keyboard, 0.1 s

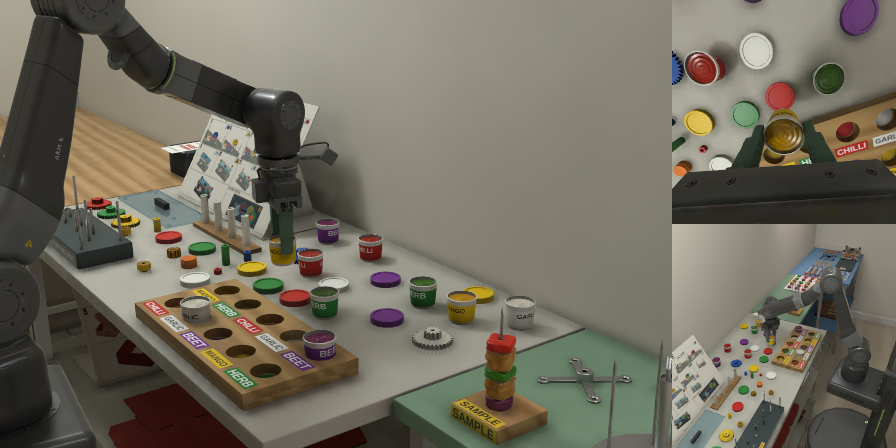R -103 515 1489, 1 100 -1, 31 -1 -95, 47. Base. Camera 629, -1 31 95, 100 2 0

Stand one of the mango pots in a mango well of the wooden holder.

> a23 f2 i1 q1 x2
